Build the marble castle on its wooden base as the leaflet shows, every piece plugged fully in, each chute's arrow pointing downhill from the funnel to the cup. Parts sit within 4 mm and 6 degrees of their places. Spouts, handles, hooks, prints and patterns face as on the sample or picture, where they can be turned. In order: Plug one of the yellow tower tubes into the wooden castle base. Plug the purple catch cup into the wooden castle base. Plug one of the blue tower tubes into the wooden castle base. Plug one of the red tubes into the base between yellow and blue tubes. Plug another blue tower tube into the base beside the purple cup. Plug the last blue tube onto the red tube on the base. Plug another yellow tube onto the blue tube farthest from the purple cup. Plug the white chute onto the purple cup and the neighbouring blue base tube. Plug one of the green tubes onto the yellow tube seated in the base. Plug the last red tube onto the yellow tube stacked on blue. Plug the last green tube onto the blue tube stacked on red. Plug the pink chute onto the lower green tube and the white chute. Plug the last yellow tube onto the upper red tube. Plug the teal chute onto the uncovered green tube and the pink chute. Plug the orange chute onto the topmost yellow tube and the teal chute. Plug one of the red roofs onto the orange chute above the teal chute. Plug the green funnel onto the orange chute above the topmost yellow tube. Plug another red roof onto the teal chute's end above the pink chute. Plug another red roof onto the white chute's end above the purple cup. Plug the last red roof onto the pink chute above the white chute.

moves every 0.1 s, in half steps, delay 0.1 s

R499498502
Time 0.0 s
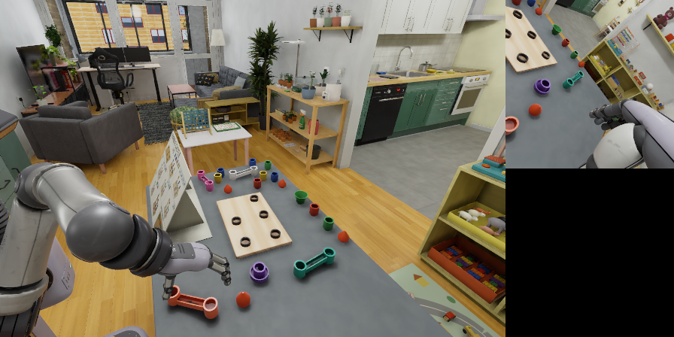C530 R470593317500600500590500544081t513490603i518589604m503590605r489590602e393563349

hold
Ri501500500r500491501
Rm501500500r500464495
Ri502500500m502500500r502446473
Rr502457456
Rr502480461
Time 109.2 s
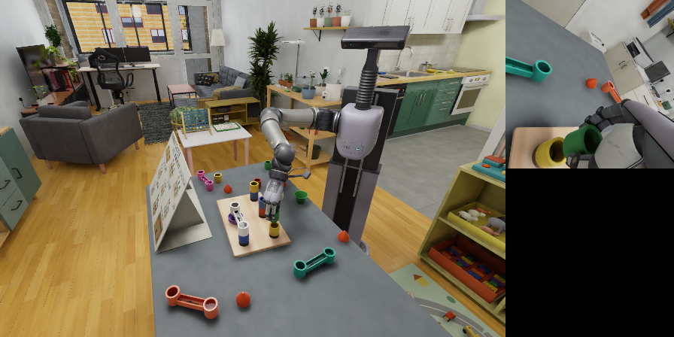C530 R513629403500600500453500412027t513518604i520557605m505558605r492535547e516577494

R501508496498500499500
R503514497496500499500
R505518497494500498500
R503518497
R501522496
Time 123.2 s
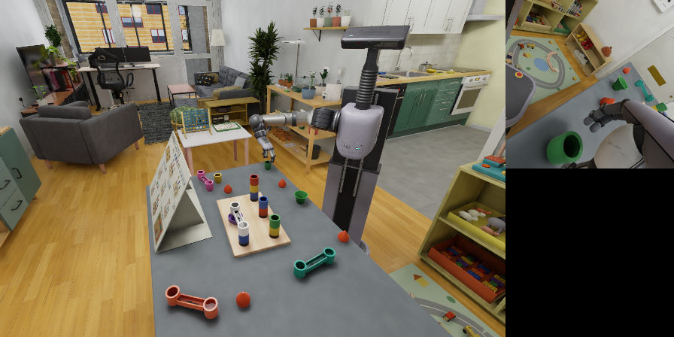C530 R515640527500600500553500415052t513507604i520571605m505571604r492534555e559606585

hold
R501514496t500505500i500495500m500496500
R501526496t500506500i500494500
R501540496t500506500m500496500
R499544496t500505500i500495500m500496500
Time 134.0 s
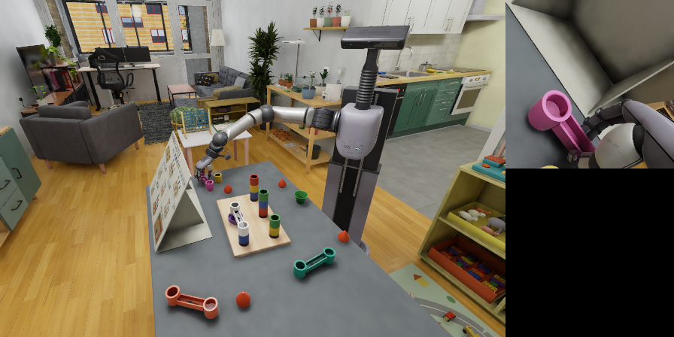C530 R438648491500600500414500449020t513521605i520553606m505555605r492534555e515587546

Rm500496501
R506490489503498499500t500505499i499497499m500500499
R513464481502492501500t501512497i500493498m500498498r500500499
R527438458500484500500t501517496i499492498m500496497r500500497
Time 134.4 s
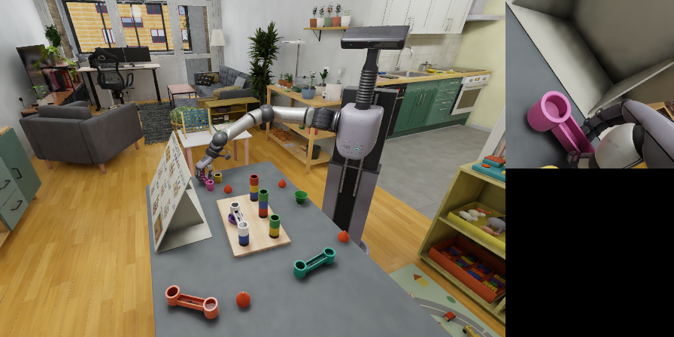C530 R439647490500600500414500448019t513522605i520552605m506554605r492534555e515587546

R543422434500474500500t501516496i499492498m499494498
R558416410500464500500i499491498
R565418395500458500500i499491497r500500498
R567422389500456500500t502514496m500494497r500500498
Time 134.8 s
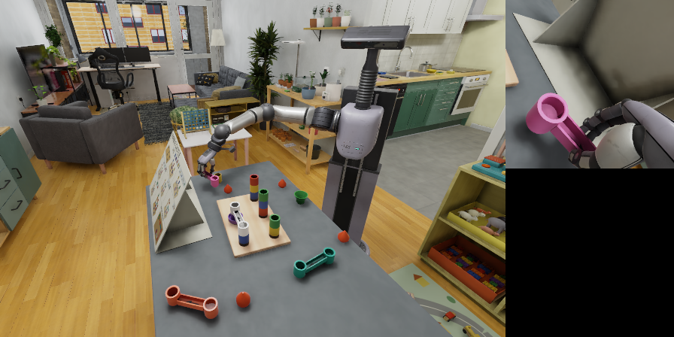C530 R446635480500600500423500437017t512523604i520552606m505554605r492534553e515585546

R569426388501456498500r500500498
R569428388501456498500e491488476
R572434385500454500500r500500498e491486470
R573442383500452500500
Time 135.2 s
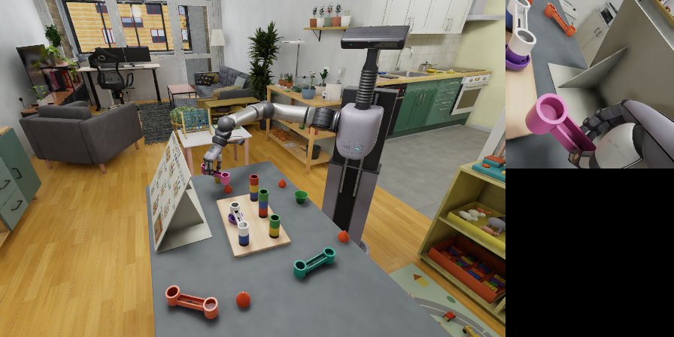C530 R457622463500600500441500419017t512523604i520552605m505553605r492534550e513581540

R574450379500452500500
R577458378500450500500r500501498
R578470374500450500500
R578482374500450500500
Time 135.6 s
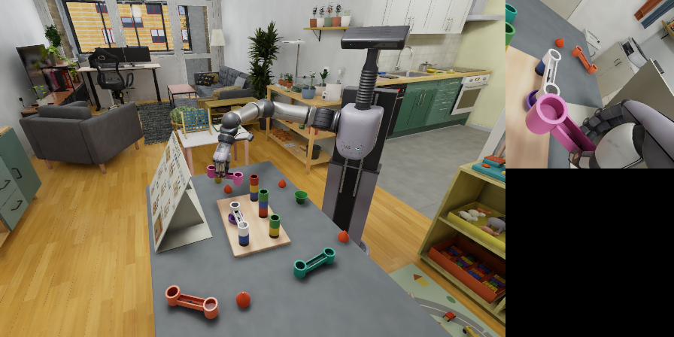C530 R470614444500600500465500406017t512523604i520552605m505553605r492534548e511576529

R576492374500450500500
R576502374500450500500t503515496i498491497r500501499e501498427
R576512374500448500500e505508422
R577520372500448500500e511516417
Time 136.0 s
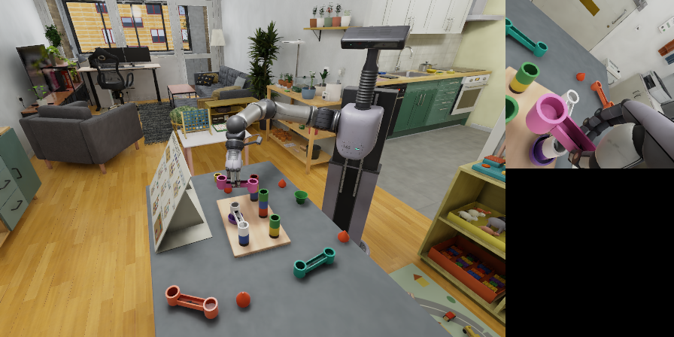C530 R483612424500600500493500400017t513523605i520552605m505553604r492535547e512573513

R577526372500448500500e518522409
R570530380498454499500
R558536397500462500500
R538532426500474500500
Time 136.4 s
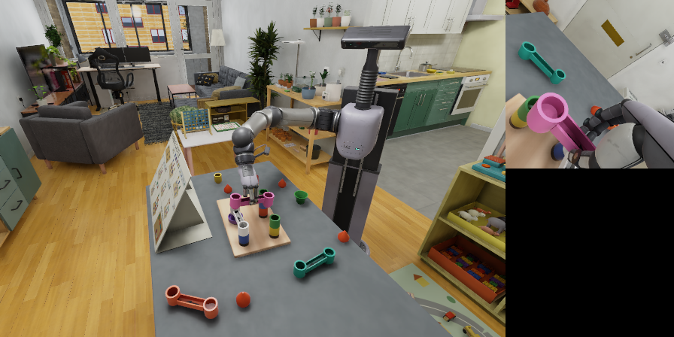C530 R496616405500600500521500402017t513523605i520552605m505553604r492536547e516576493

R519522456500484500500
hold
hold
hold
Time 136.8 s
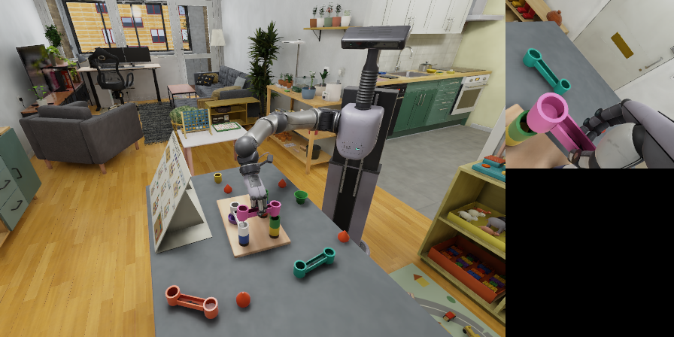C530 R500619399500600500531500405017t513523605i520552605m505553604r492536547e521579483

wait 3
R494504494
R493504496
hold
hold
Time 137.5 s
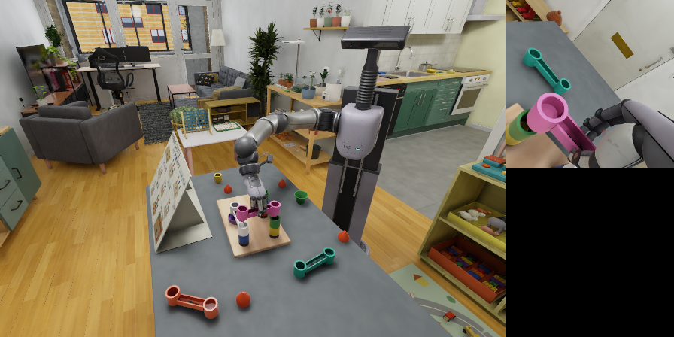C530 R500619399500600500531500405017t513523605i520552605m505553604r492536547e521579483

hold
hold
R496506492503502492500
R496510492504504487500
R496514492506504483500
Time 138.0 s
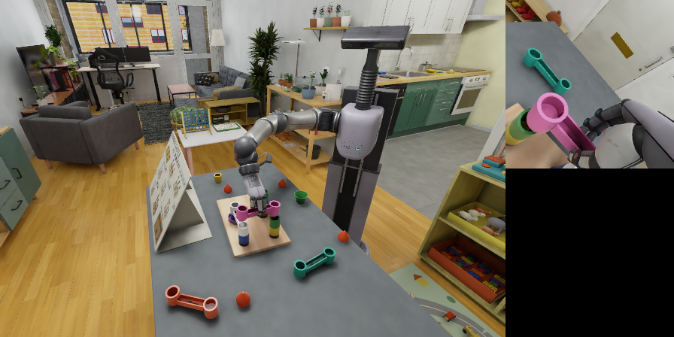C530 R500620399502600500530500405017t513523605i520552605m505553604r492536547e521579483

R497516491504504487500
R496520492503502491500t502515496m500495499r500501500
R496526492
R496526492
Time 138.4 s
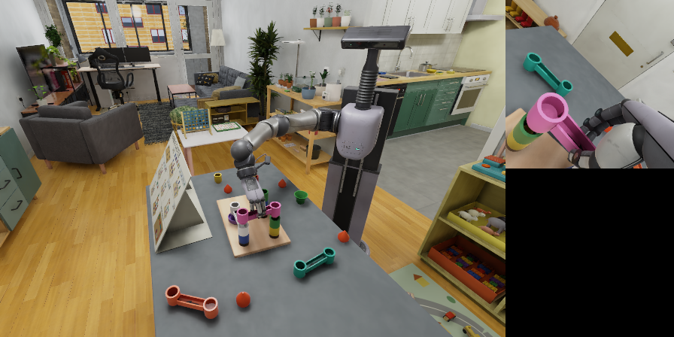C530 R500623399509600503528500404017t513523605i520552605m506553605r492536546e523582480

R494524492
R494518492
hold
hold
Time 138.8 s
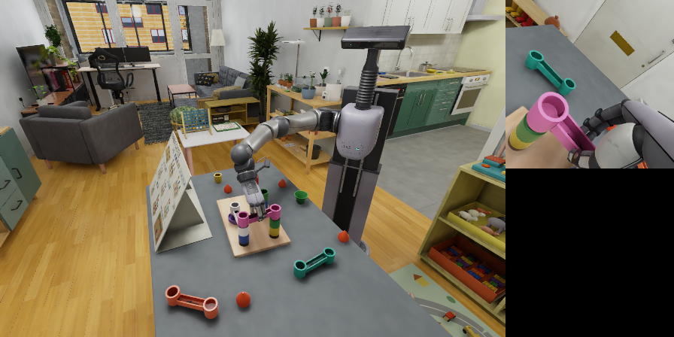C530 R500625399510599503528500404017t513523605i520552605m506553605r492536547e523583480

hold
R494502492
R494494492
R494484492
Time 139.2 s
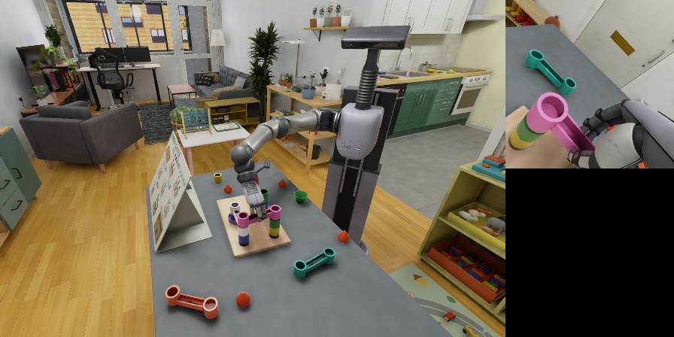C530 R500625399510599503528500404017t513523605i520552605m506553605r492536547e523583480

R494472492
R496466492
R497472491
hold
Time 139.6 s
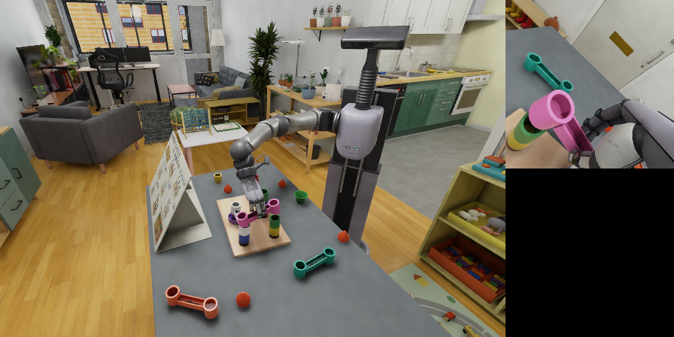C530 R500621399510599503528500404017t513523605i520552605m506553605r492536547e523581479

R496496492
hold
hold
hold
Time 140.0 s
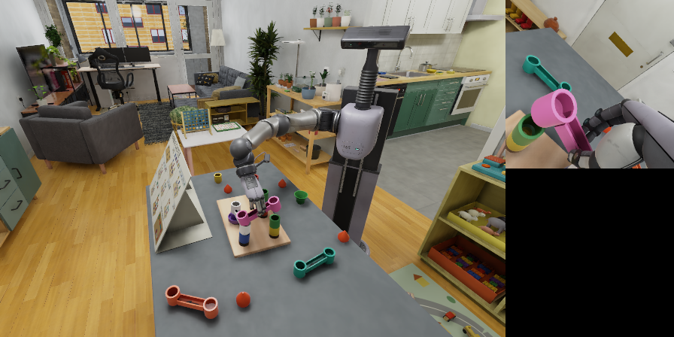C530 R500620399510599503528500404017t513523605i520552605m506553605r492536547e524580479

R500498494499500510500
R504496495494498519500
R507494498490498530500
R509492499486496535500
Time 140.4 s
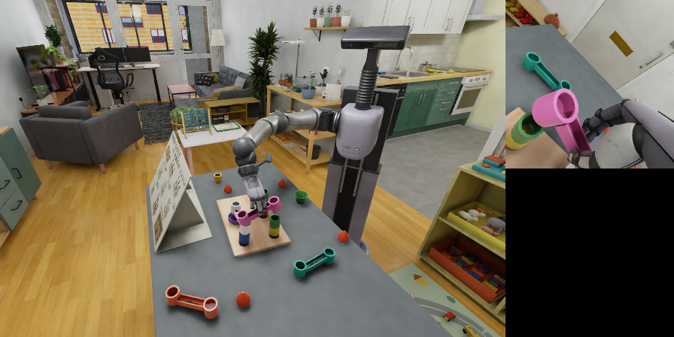C530 R500619399501600500529500404017t513522605i520552605m506553605r492536547e521578484

R511494499488496536500
R509496497488496530500
R506498496493498521500
R502498494
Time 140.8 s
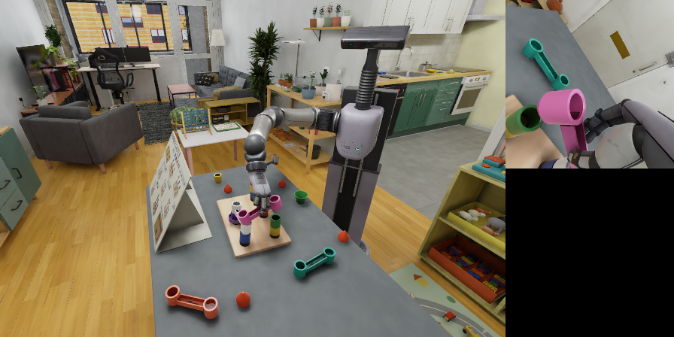C530 R501619399485599493530498405017t513522605i520552605m506553605r492536547e518575490

hold
hold
hold
R501500496497498509500e483500545
R503500497492496518500
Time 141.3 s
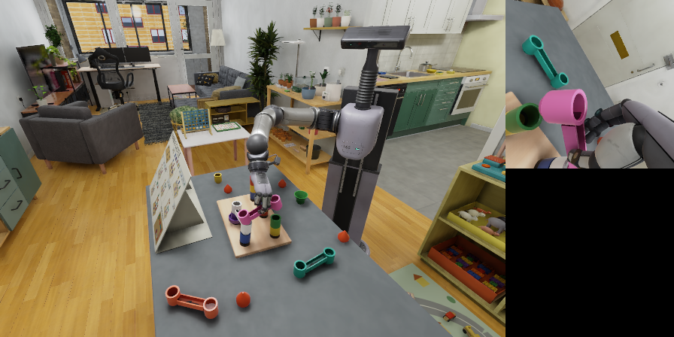C530 R501618399482598492530498405017t514522605i520552605m506552605r492536547e517574491

R507500498488496530500
R507500498485496537500
R509502497485496537500t500515496
R508502496487496532500
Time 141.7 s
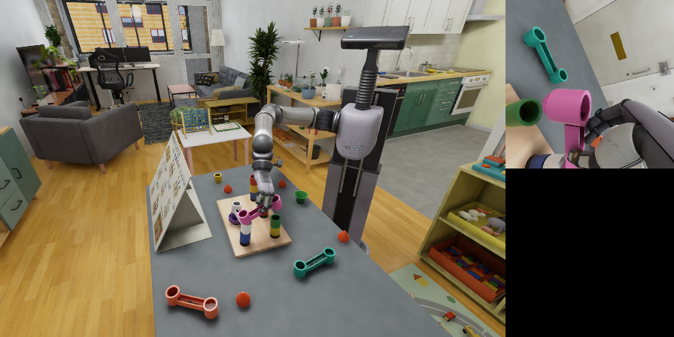C530 R502618400467593485533496406016t514523605i520552606m506551604r492536547e516572496

R506502496491498520500
hold
hold
hold
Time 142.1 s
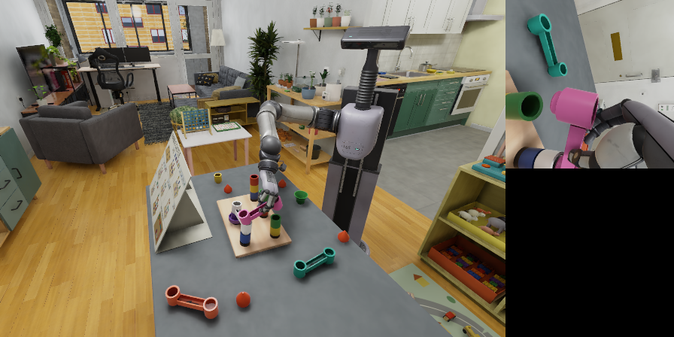C530 R502618399457588480534495406016t513523605i520552606m506551605r492536547e516571498

hold
R501502496496498507500
R503502499494496513500
R506502502487496521500
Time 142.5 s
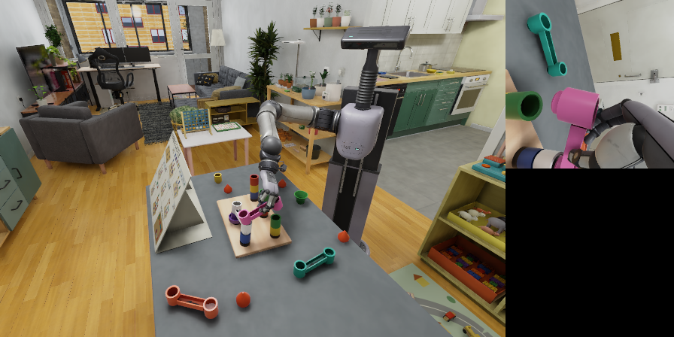C530 R502618399455587478535494406016t513523605i520552606m506551605r492536547e516571498

R508502503483494526500
R509504505480494529500
R509504503482494530500
R505506504483494524500t503512496i498488496m500499499
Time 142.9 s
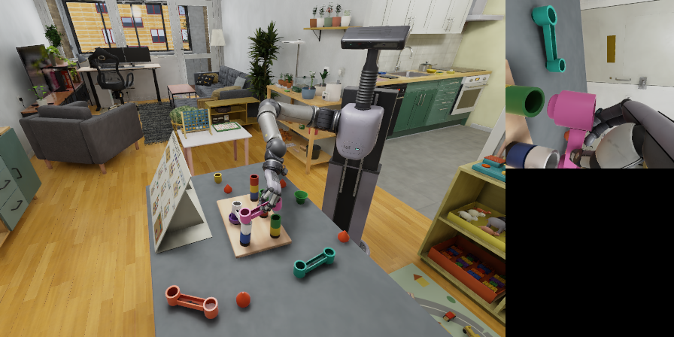C530 R503618400444577469538490408013t511525604i520553606m505548603r492536547e515570502

R504506501487496521500
hold
hold
R499502496
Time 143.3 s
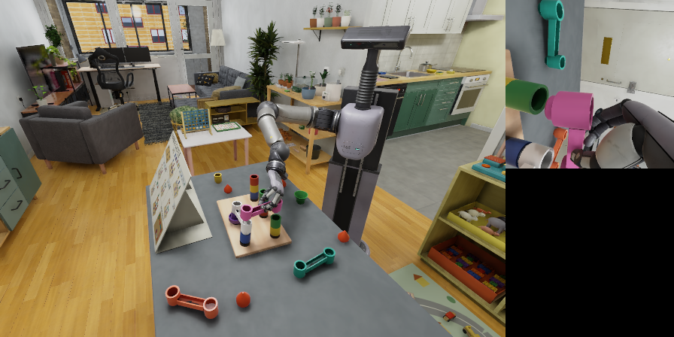C530 R504618401437568462541488410013t511525604i520553606m505547603r492536547e513573505

Rt505511497m500501500
R499504496500500500500
hold
hold
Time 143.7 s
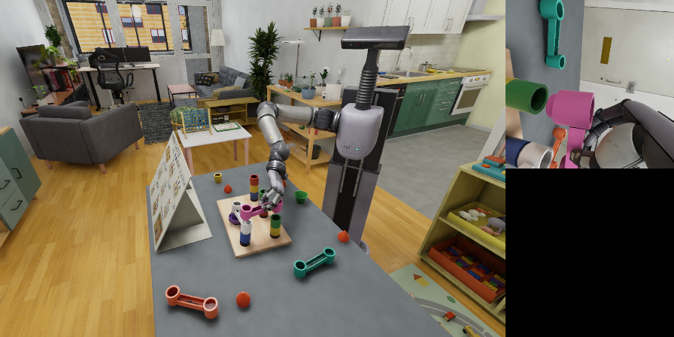C530 R504618401437568462542488410014t512524604i520553606m505548603r492536547e513574505

hold
R496506492498506493500
R492510491496512486500
R491516490495516484500
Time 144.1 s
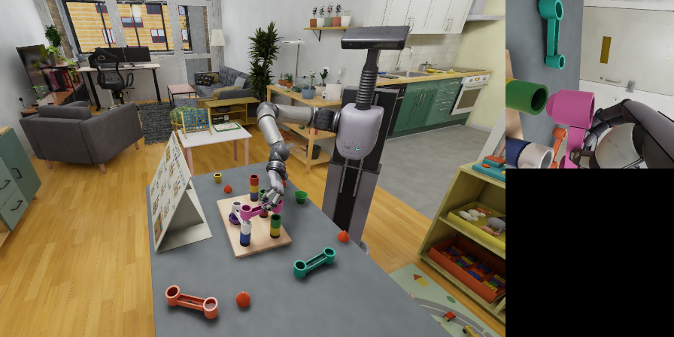C530 R504618401438569462540486409014t512524604i520553606m505548603r492536547e513574505

R491520490496516486500
R494520492497510491500
R496516494
R497512495501502498500
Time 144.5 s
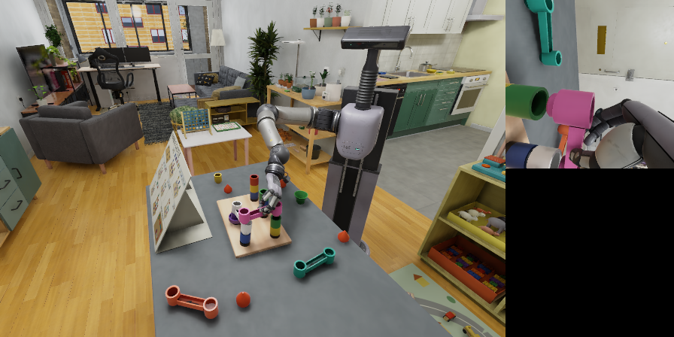C530 R503621400441573465532481407014t512524604i520553606m505548603r492536547e513576504

hold
hold
hold
hold
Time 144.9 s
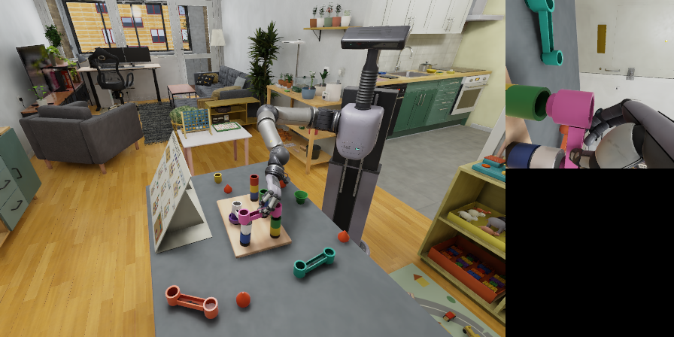C530 R502621400441573466531481407014t512524604i520553606m505548603r492536547e513577504

R499508496
R501514498500498500500
R501518498
R499520497
R499518496
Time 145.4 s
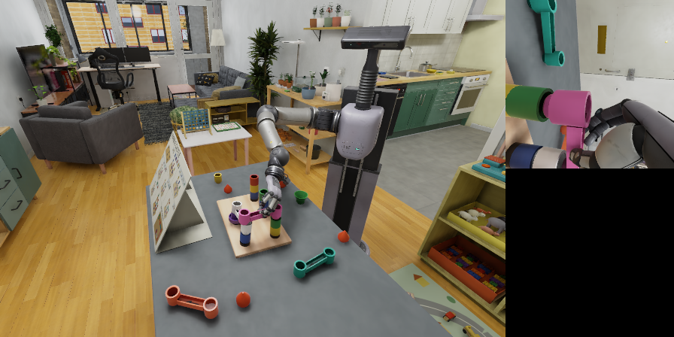C530 R503623400441573465532481407014t512524604i520553606m505548602r492536547e513577504

R499518496
hold
R499514496t505511497i498487495
hold
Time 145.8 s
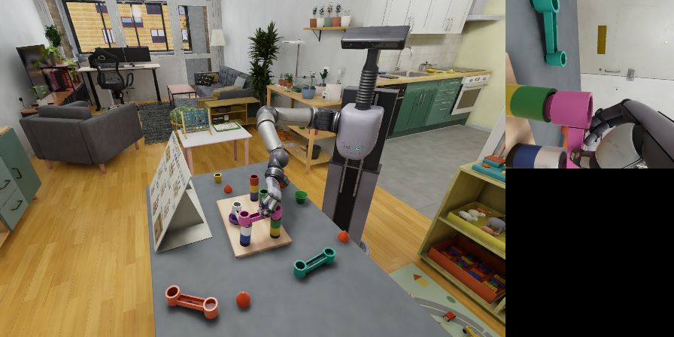C530 R503624400441572465532481407013t512524604i519553606m505548602r492536547e512578504

hold
R499510496
R499506496
R501502496
hold
R505500497
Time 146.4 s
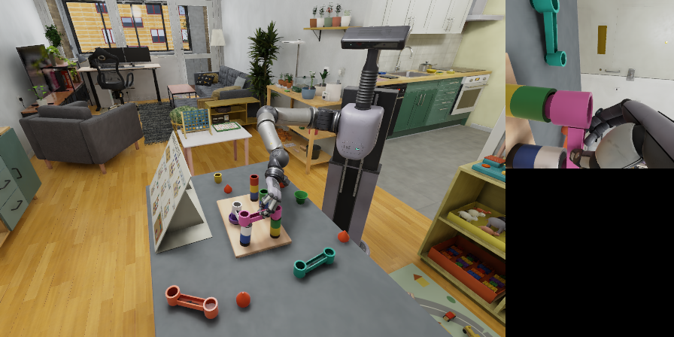C530 R503624400441573465532481407014t512524604i519553605m505548602r492536547e513578504

R509500499t506512497m500501501
R513502500
R513502500
hold
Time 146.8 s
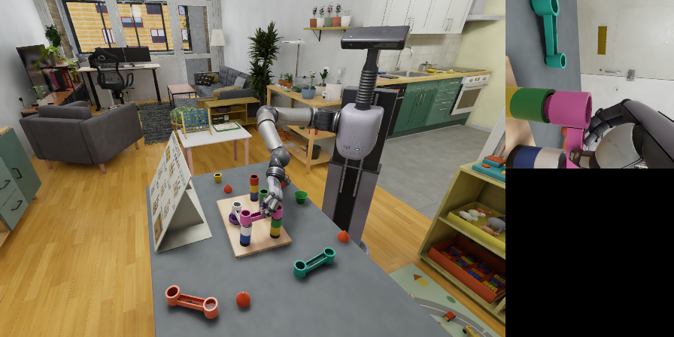C530 R504623401441573465532481407014t512524604i519553605m505548602r492536547e512578504

hold
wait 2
R501506496t506519493i498485494m500498499
R501510496t506523491i498483493m500496498
R501514496t506524491i498482493m500495498
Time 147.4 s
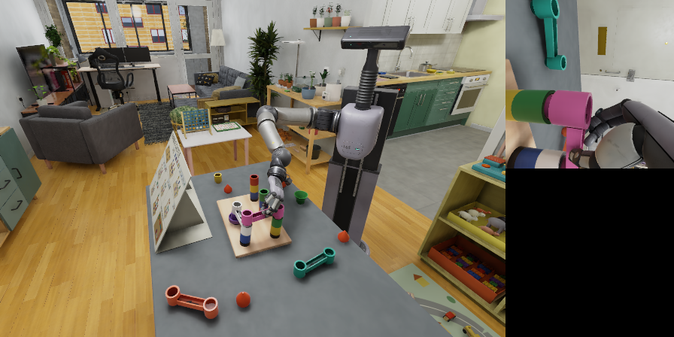C530 R505623401441573465532481407014t513524604i519553605m505548602r492536547e512578504

R499516496t506522492
R499516496i497481493
R499518496
R497516495
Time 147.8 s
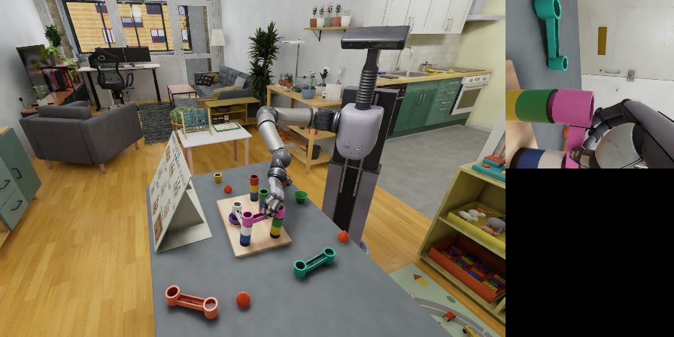C530 R505625401441573465532481407010t513526604i521554606m505543600r492536547e512578504

Ri496479492
hold
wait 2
R496514494i493479491
R492514493
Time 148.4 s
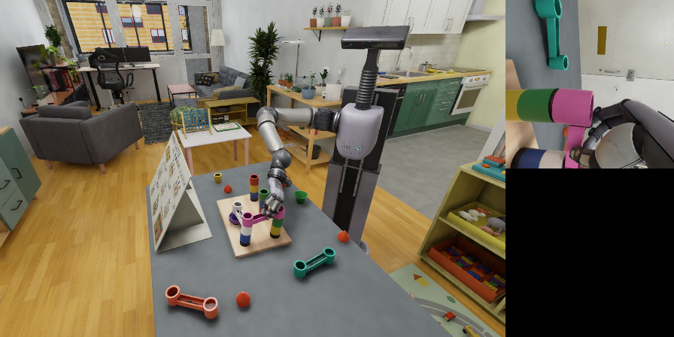C530 R505625401441572465532481407009t513526604i523553606m505543600r492536547e512579504

R488514492
R485512489t509520493i499479492
R484512490
R486514491
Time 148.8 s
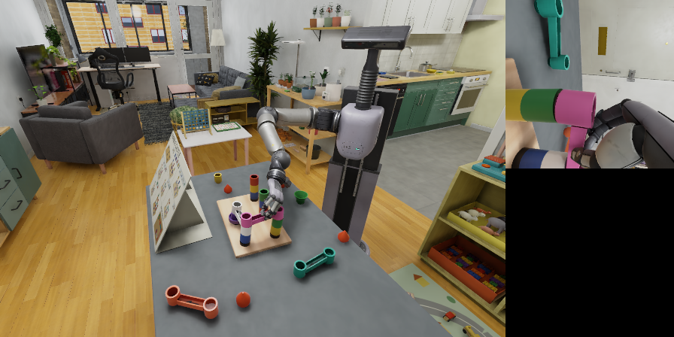C530 R504626400441573465532481407010t512526604i519554606m505543600r492536547e512579503

R489522494t505521493i494478491
R491526495
R491528495
R493528496
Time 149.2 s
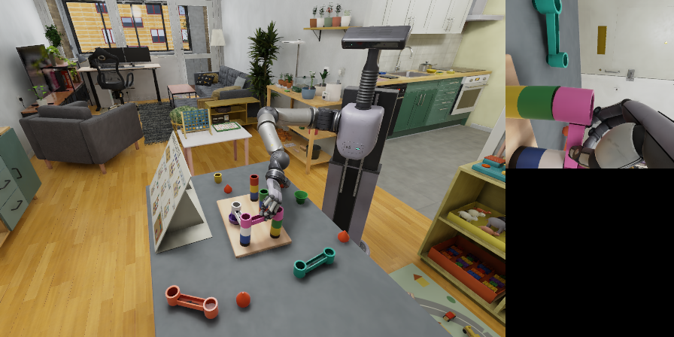C530 R503626400441572464532480407009t514526604i524553606m505543600r492536547e512579503

Rt507520492i493478490
hold
R496522494
Rt511521492i501481493
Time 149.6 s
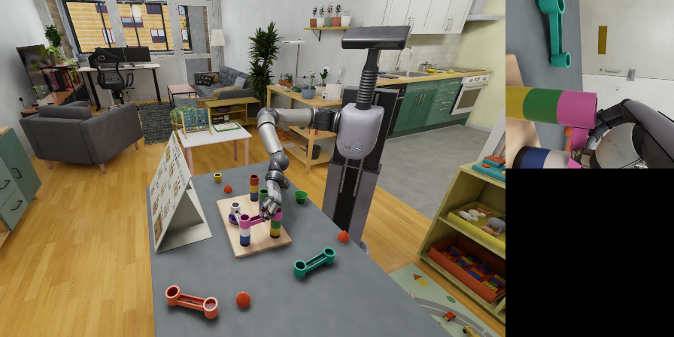C530 R503627400441572464532481407009t511526604i516554606m505542600r492536547e512580503

hold
Ri502480492m500502501
R493514496
R493512496t509520493i499479492m500501501
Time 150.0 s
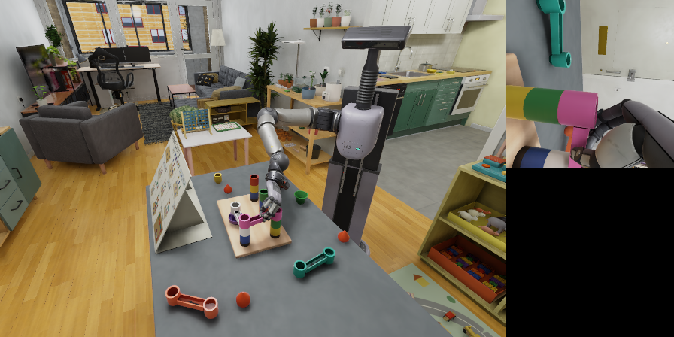C530 R503627400441572464532481407010t513526604i520554606m505543600r492536547e512580503

R495510496i496478491
R497508495
hold
Rt509521492i501479492
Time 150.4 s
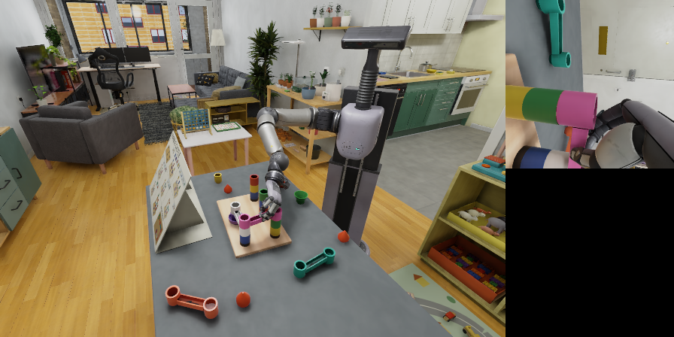C530 R503627400441573465532481407010t512526604i515554606m505543601r492536547e512579503

R495506496
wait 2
Rt507520493
Rt503503499i500495498
Rt501485500i500505500
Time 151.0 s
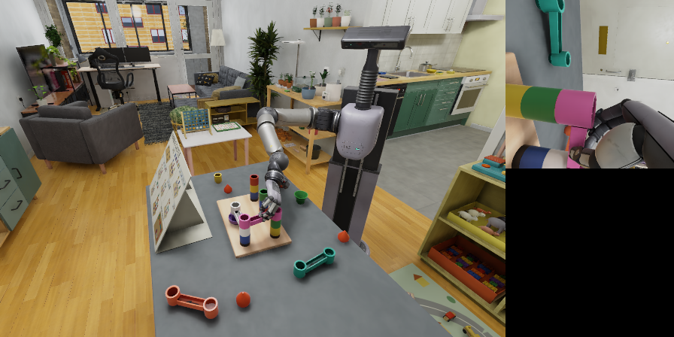C530 R503627400441573465532481407010t514526604i519554606m505543601r492536547e512579503

Ri499505500
Rt500485500i498505500
Rt500496500i500507500
Rt500503500i501504500
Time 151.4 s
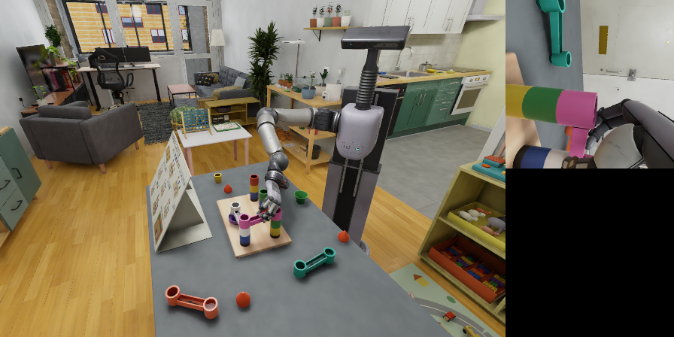C530 R503627400441573465532481407028t515511604i518559606m505543601r492536547e512579503

Rt501506500i501502500
Ri501499500
hold
hold
R497502495t500501500
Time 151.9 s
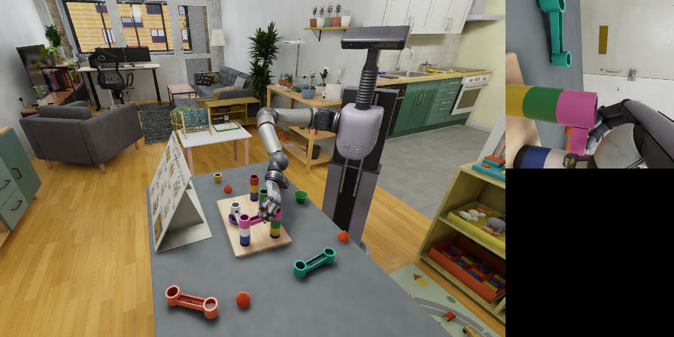C530 R503627400441573465532481407024t515516604i519562606m505543601r492536547e512579503

R497496495
R497490495
R499486496
R499490496t500499500i499501500
hold
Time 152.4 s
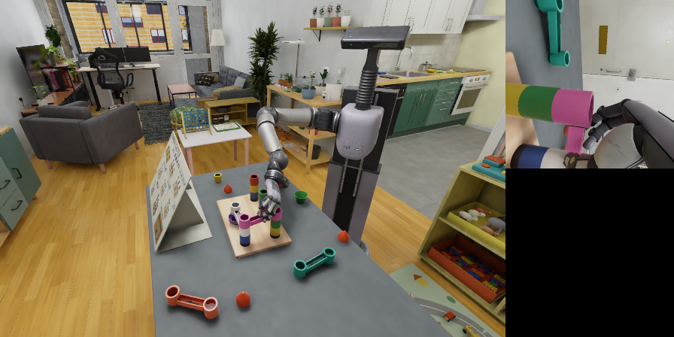C530 R502626400441573465532481407023t515517604i519562606m505543601r492536547e513578503

Ri499501500
hold
R499502496
hold
R499500496t497496500i502504499m500522504r500497509
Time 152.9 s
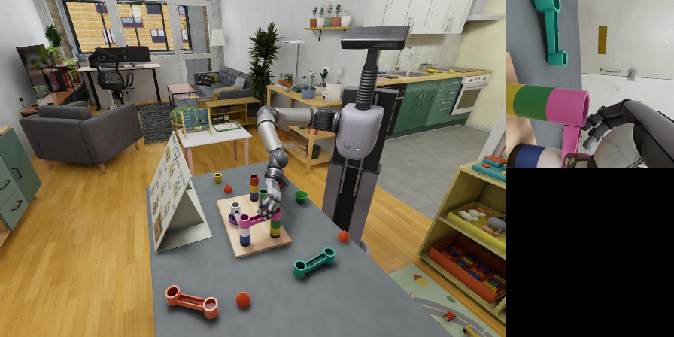C530 R502624400441573465532481407024t515516604i518563606m505543601r492536547e513578503

R499496496t497491500i502509499m500528504
R494488506501502498500t498492500i501508500m500523503
R483478524504506495500m500512500e491488564
R468478552506512487500i500502500m500504500e489490589
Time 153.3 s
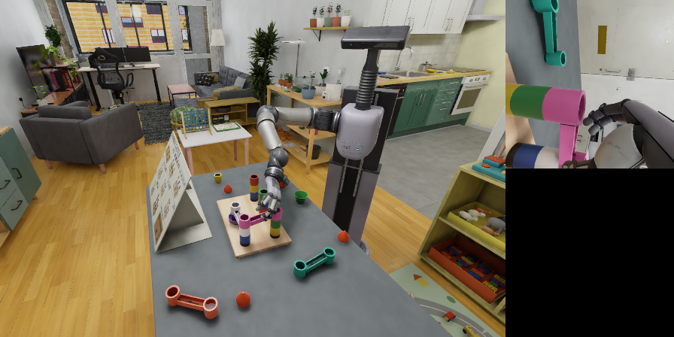C530 R502623401441573466531481407049t513508604i520571605m505569605r492533555e513577504

R451490583510518482500
R439506606512524477500
R435518619513526475500
R433524623513528473500
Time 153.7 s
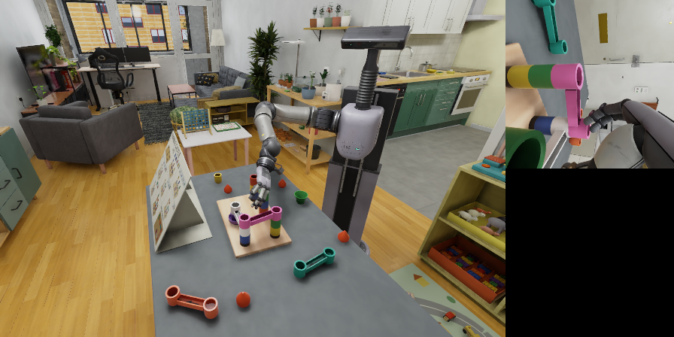C530 R494621415446580475520484403052t513507604i520572605m505571605r492533555e511576514

R434526621511528472500
R432528621510528472500
R431528623508528471500
R431528623508530471500
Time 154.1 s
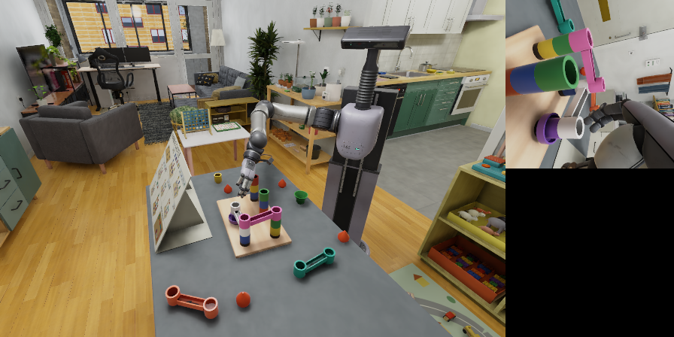C530 R483625436456589488502488401052t513507604i520572605m505571605r492533555e511578530

R431528624506530470500
R431528623504530470500
R431528624504530470500
R431528624501530471500
